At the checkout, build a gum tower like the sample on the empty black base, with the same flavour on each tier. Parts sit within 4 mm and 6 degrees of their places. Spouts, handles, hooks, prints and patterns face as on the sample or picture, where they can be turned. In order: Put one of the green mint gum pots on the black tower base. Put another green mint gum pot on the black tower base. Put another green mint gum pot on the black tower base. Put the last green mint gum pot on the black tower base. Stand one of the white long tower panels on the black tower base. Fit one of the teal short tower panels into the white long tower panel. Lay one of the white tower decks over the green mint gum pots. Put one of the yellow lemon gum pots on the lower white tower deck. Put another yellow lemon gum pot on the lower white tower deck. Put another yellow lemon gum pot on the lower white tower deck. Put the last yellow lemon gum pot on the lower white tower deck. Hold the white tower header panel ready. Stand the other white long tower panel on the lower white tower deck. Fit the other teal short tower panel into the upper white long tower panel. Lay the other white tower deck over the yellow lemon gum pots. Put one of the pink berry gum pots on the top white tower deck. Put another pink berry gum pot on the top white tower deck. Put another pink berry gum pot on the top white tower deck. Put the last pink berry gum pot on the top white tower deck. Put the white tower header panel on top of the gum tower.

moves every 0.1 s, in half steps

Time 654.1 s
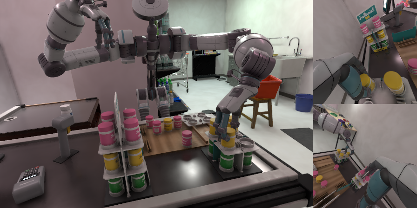C518 R446497449500600500559500420119t521486652i530630654m506630655e351516505 L561578391500600500580500560042t521474654i530411655m506412655e616503509

Lt500503500i500497500m500496500
L498498501t500506500i500493500m500493500
L498486501
L500470500t500503499i500497499m500496499e501476502
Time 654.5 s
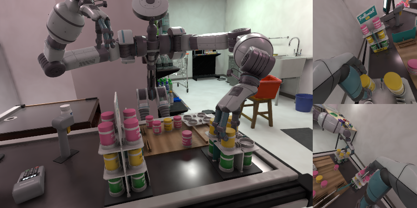C518 R446497449500600500559500420119t521486652i530630654m506630655e351516505 L560576391500600500580500560053t521479654i530405655m506406655e616502509

L497450504m500499499
L491438513500506500500t501499500
L473448545500524500500
L457464575500542500500e525486519
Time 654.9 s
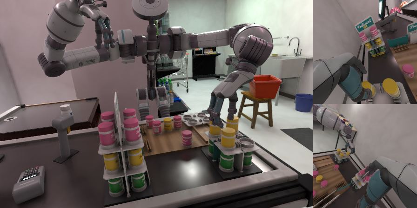C518 R446497449500600500559500420119t521486652i530630654m506630655e351515505 L557565397500600500586500551053t521479653i530405654m506405654e618496511

L444486598500560500500e521500514
L438502607503572501500e511516508
L435518611503578501500e499524498
L432524610503578501500e492524493
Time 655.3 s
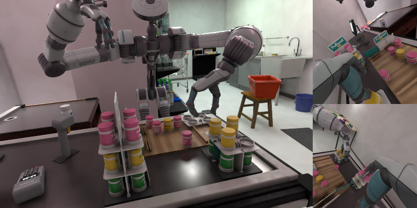C518 R446497449500600500559500420119t521486652i530630654m506630655e351516505 L544566419500600499600500503053t522478653i530405654m506405654e621498513

L431526608503578501500e485522487
L432530610504578500500e478524482
L434528609504578500500e471518479
L434530609504578500500e465516475
